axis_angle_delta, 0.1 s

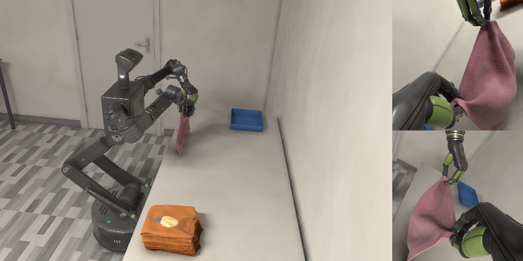R 394 -117 1041, 7 13 -99, 34 93 15, 0, tips 18 43 123, 22 58 126, 5 56 124, -12 52 122, -28 54 109. L 383 113 1006, 7 -6 -100, -76 64 -9, 0, tips 14 -43 122, 21 -58 125, 4 -58 126, -12 -52 122, -28 -53 109. Base. Camera 655 -1739 1827, -10 88 -47, 99 14 4

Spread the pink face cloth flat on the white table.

right position: 1.6 0.0 -1.0; rotation: -0.63 -0.78 -0.01 0.5; thumb: -0.1 1.3 -0.5; index: -0.1 -1.2 -0.4; middle: -0.1 -0.3 -0.1; ring: 0.0 0.1 0.0; little: 0.0 0.0 0.0
left position: 1.5 0.1 -0.8; rotation: -0.02 0.01 -1.00 0.9; thumb: 0.3 -1.3 -0.5; index: -0.1 1.1 -0.4; middle: 0.0 0.6 -0.3; ring: 0.0 0.0 0.0; little: 0.0 0.0 0.0
base: 0.0 0.0 0.0
